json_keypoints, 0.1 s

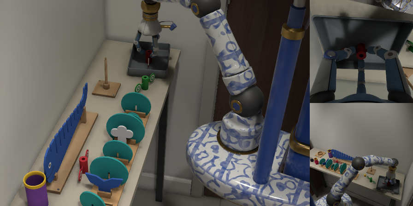R 532 -239 57, 0 0 -100, 11 99 0, 34, tips 0 -25 146, 22 13 146, -22 13 147. Base. Camera -233 1362 1135, 33 -73 -60, -90 -44 3
{"arm": {"points": [531.9, -238.7, 177.3, 528.7, -265.8, 57.3, 534.6, -211.8, 57.2], "thumb": [0.0, -24.8, 146.3], "index": [21.7, 12.6, 146.0], "middle": [-22.2, 12.7, 146.6]}, "base": [0.0, 0.0, 0.000]}

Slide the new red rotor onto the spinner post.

{"arm": {"points": [531.8, -239.7, 201.0, 528.6, -267.1, 81.0, 534.6, -212.5, 81.0], "thumb": [0.0, -25.0, 146.6], "index": [22.1, 12.7, 146.0], "middle": [-22.3, 12.9, 146.9]}, "base": [-0.1, 0.1, 0.000]}
